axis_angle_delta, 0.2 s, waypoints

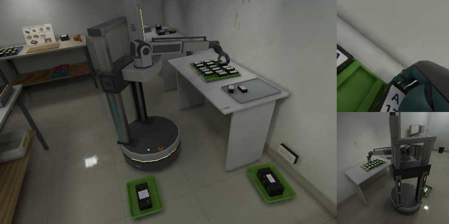R 591 650 781, -1 -1 -100, 80 60 -1, 87, tips 15 -3 122, 21 100 120, 4 98 123, -13 98 119, -28 95 102. Base. Camera 828 -1374 1587, -33 75 -57, 93 35 -8

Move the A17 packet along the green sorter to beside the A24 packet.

position: 0.0 0.0 -0.5; gripper: 7.2; thumb: -0.1 1.3 0.1; index: 0.0 -0.4 0.2; middle: 0.0 -0.5 0.0; ring: 0.0 -0.2 0.0
base: 0.0 0.0 0.0
